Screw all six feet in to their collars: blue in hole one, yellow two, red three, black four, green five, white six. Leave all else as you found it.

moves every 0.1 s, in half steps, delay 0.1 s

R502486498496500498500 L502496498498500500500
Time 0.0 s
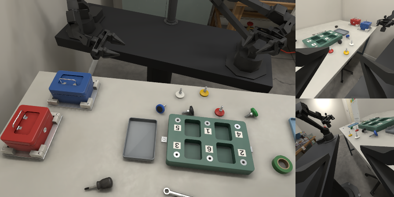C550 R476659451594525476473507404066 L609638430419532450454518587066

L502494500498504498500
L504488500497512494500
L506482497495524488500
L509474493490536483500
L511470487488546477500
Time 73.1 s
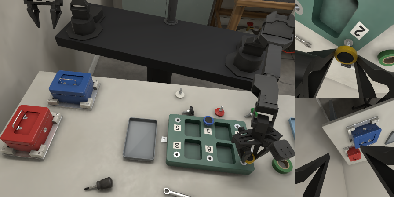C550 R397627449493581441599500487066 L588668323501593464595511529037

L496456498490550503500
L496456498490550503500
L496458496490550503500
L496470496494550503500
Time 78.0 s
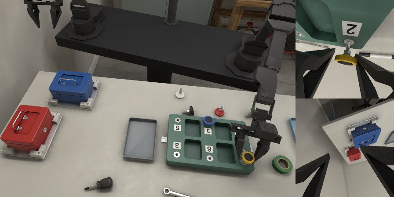C550 R397627449493581441599500487066 L586668321480572433597505476043

L521448444490504505500
L549446490
L565456532
L552458570
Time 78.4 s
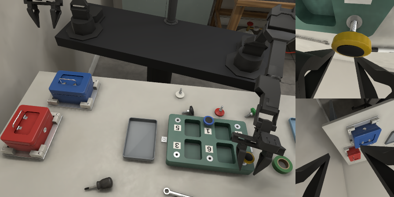C550 R397627449493581441599500487066 L585667313478572434596504473041

L548460586490500499500
L520464572
L484472548492498499500
L462478499496496498500
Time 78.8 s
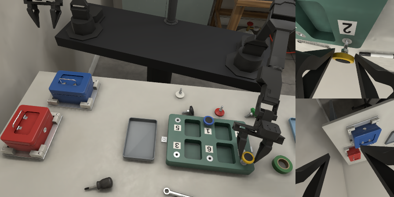C550 R397627449493581441599500487066 L588668325476571434596506472043

L445478463
L454478452496502498500
hold
hold
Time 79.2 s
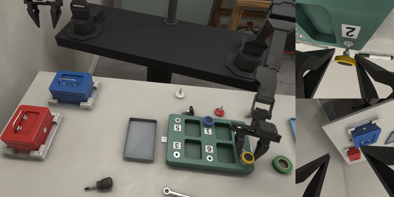C550 R397627449493581441599500487066 L586669323480572434597505477043

hold
L466476497
hold
hold
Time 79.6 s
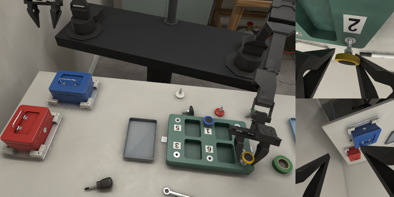C550 R397627449493581441599500487066 L585669321481572434597504476043

L455474468
L453472442
L480458431492506505500
L517444444488506505500
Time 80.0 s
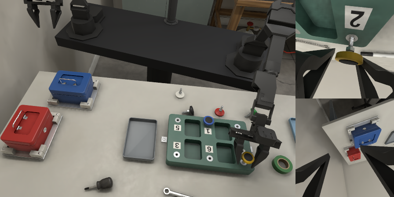C550 R397627449493581441599500487066 L584669318481573434597504476042

L545444488
L561458531
L552462570
L542460587
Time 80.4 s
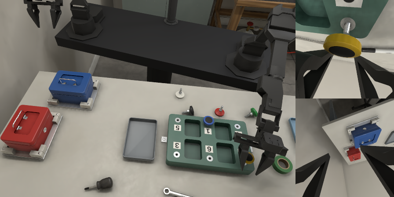C550 R397627449493581441599500487066 L586668313478572434596505473042

L514466573
L478474548492496499500
L456480500496498498500
L442482459
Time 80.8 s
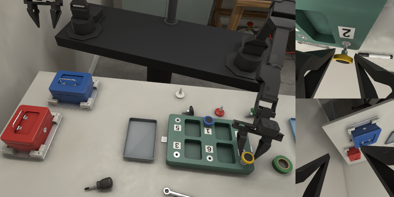C550 R397627449493581441599500487066 L588669326478572434596506474041

L445480421
L448476406494506501500
L479462418492506503500
L517448442490504505500
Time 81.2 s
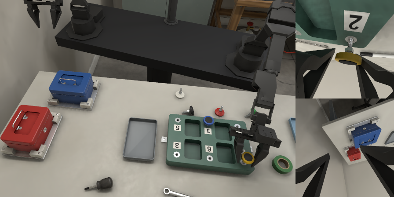C550 R397627449493581441599500487066 L584669318480572434597504476043

L545446488
L561456533
L550460570
L544460587
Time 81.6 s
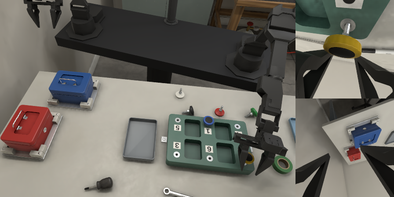C550 R397627449493581441599500487066 L586668313478572434596505473043

L514466573
L478472548492498499500
L456478500494498499500
L438476455494502499500
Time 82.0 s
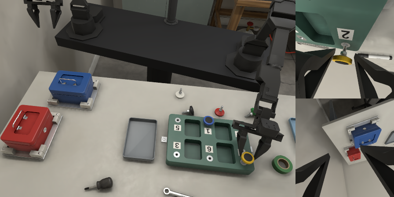C550 R397627449493581441599500487066 L588669327478572434597506475041

L444476417
L447472402
L479458416492508503500
L517442440490506505500
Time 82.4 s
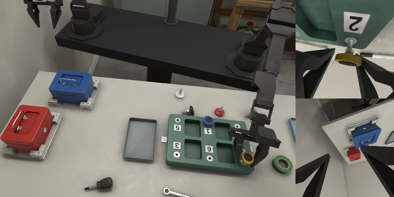C550 R397627449493581441599500487066 L584670318481572434597504476043

L545442488
L561458533490498505500
L550462570
L544464587
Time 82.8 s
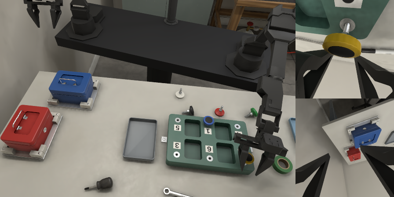C550 R397627449493581441599500487066 L586668314477572434596506473043

L516468573492498499500
L482472548
L458480502496498498500
L442478457496502498500
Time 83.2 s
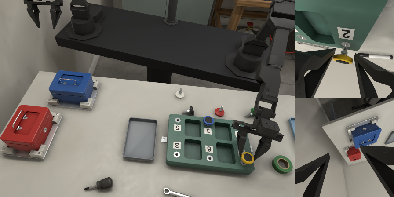C550 R397627449493581441599500487066 L588669326478572434596506474041

L445478421
L447476404494506501500
L481460417492506503500
L521446442490504505500
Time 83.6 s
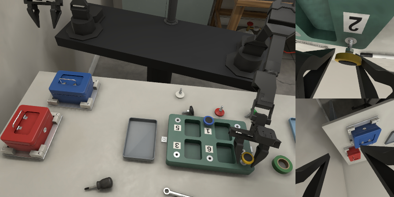C550 R397627449493581441599500487066 L584670318480573434597504476042

L549444488488502505500
L563456533
L552462568
L548466584
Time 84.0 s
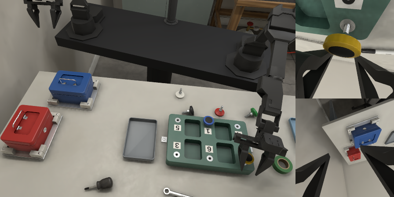C550 R397627449493581441599500487066 L586668314477571434596506473043

L520472570
L484478546494496499500
L460484500496498498500
L444482461498502498500
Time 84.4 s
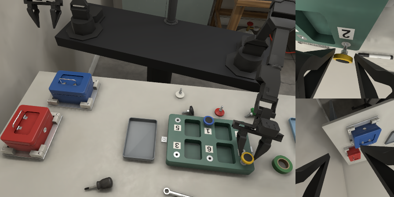C550 R397627449493581441599500487066 L588669326478571433596506474041

L451482450
L452482462
hold
hold
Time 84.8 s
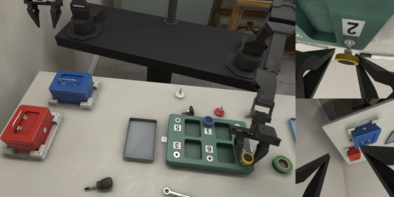C550 R397627449493581441599500487066 L585670321480572434597505476043

hold
hold
hold
L455482472
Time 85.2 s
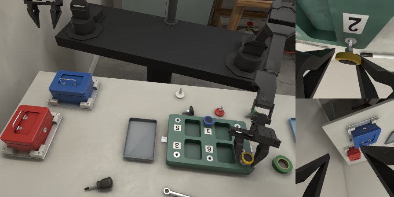C550 R397627449493581441599500487066 L585670320480572434597504476043

L455478446
L484464435492504505500
L524450448490504505500
L551448489
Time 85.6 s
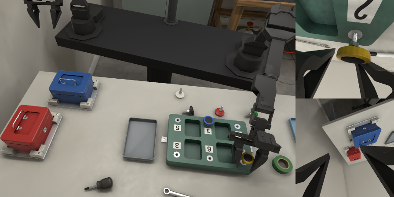C550 R397627449493581441599500487066 L583670315479572434597504474042

L565458530490498503500
L552462568
L546464584
L518468571492498499500
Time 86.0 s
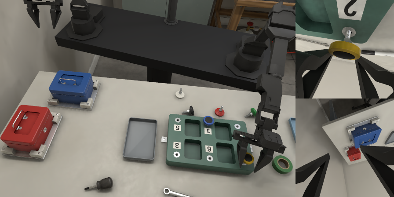C550 R397627449493581441599500487066 L586669318476571434596507473044

L484474546494498499500
L460482500498498498500
L444482459498500498500
L445482423
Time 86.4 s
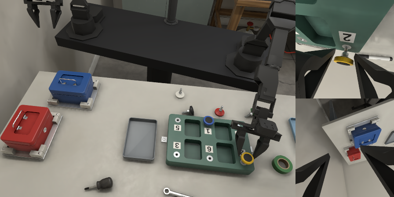C550 R397627449493581441599500487066 L587670327478572434597506475042

L448478408
L481464421492506503500
L521448446490504505500
L549446490488502505500
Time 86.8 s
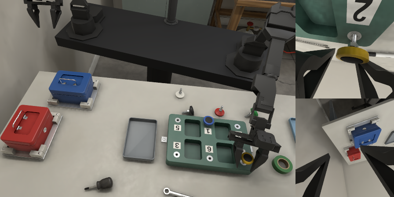C550 R397627449493581441599500487066 L583670315480572434597504475042

L565458532
L552460568
L547464582
L518466567
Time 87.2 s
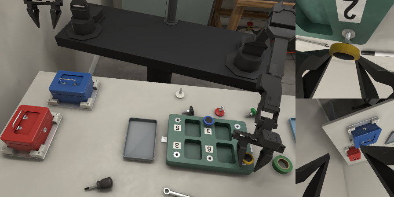C550 R397627449493581441599500487066 L586669318476571434596507472044

L484470542492496499500
L458476498496498498500
L440476457496502498500
L445476421
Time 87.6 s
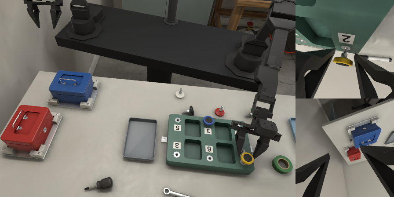C550 R397627449493581441599500487066 L587670327479572434597506475042

L448472406
L481454419490506503500
L519436442488504505500
L547440488
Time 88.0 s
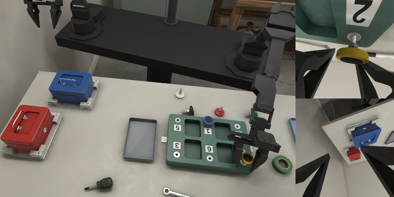C550 R397627449493581441599500487066 L583670315479572434597504475042

L563460529
L550466566
L540466585492500499500
L518472573
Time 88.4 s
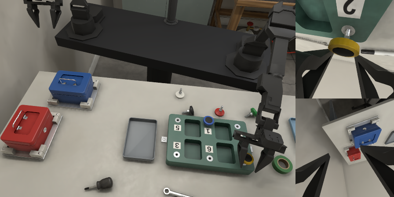C550 R397627449493581441599500487066 L586668317476571433596507473044

L486478549494498497500
L462486503496498498500
L446488461498500498500
L445484425
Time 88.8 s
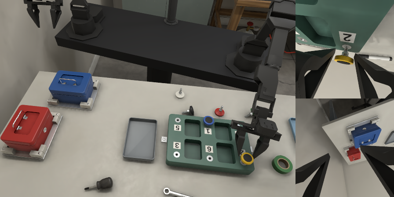C550 R397627449493581441599500487066 L587670327479571433597506475042

L448478410
L481460421492506503500
L519442444490506505500
L547442486488502505500
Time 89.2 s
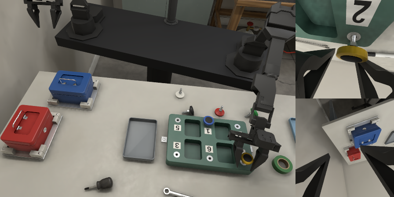C550 R397627449493581441599500487066 L583670316480572434597504475042

L563458527
L550464564
L540464585
L518470573494500497500
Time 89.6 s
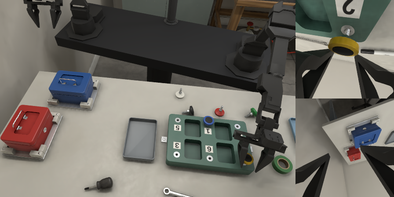C550 R397627449493581441599500487066 L586668318476570433596507473044

L486476547
L462486499498498498500
L446488461498500498500
L449486450
